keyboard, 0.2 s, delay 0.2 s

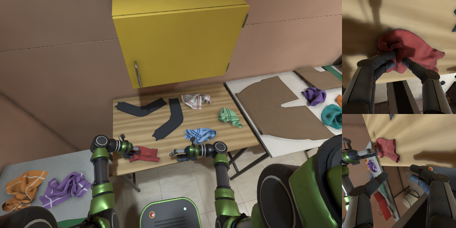R 27 811 287, -77 64 1, 64 77 -1, 46, tips 0 -32 146, 12 31 147, -12 31 147. L -226 867 320, 24 97 5, 94 -25 22, 14, tips 0 15 145, 12 -16 146, -12 -16 146. Base. Head -9 54. Camera 1678, 0 81 58, 100 0 0

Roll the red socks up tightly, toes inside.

R> x1 L> a2 r1 s1 i2 l7 thumb 0 -1 0 index 0 1 0 middle 0 1 0
